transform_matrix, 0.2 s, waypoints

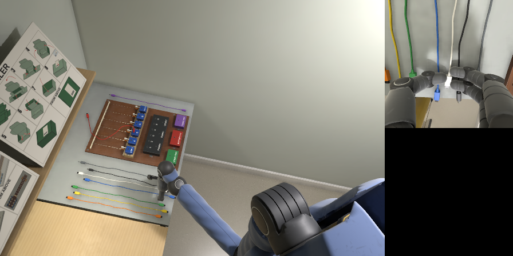R 215 -676 6, 0 0 -100, -58 -81 0, 5, tips 0 -16 158, 15 11 160, -15 14 160. Base. Camera 505 -137 1557, -32 -45 -83, -90 42 12
matrix: 0.812 -0.584 0.004 0.215 -0.584 -0.812 0.003 -0.676 0.002 -0.005 -1.000 0.006; gripper: 0.005; thumb: 0.000 -0.016 0.158; index: 0.015 0.011 0.160; middle: -0.015 0.014 0.160
base: 0.000 0.000 0.000

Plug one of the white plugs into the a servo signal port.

matrix: 0.812 -0.583 0.004 0.214 -0.583 -0.812 0.003 -0.676 0.002 -0.005 -1.000 0.016; gripper: 0.000; thumb: 0.000 -0.012 0.156; index: 0.015 0.007 0.158; middle: -0.015 0.010 0.158
